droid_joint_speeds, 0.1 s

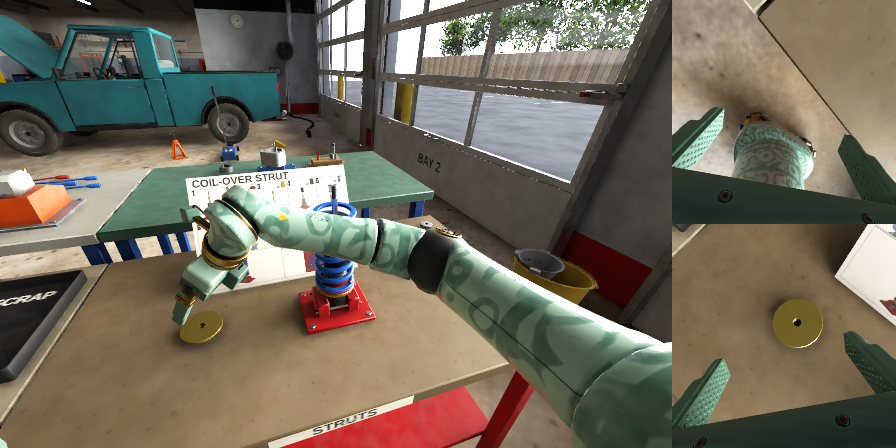R joints 92 24 -70 87 -140 86 -6, 670 -51 152, 42 33 -85, 64 -77 1, 110. L joints 119 53 -103 113 127 -101 111, 501 239 138, 0 0 -100, 35 -94 0, 110. Torso joints 178. Base. Head -33 30. Camera 218 -48 515, 73 -47 -50, -54 -84 0

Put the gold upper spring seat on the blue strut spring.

[-0.20, -0.39, -0.14, -0.63, -0.29, -0.28, 0.27, 0.00, 0.00, 0.01, 0.00, 0.00, 0.00, 0.00, 0.00, 0.00, 0.000, 0.000, 0.000, 0.00, 0.00, 0.00]
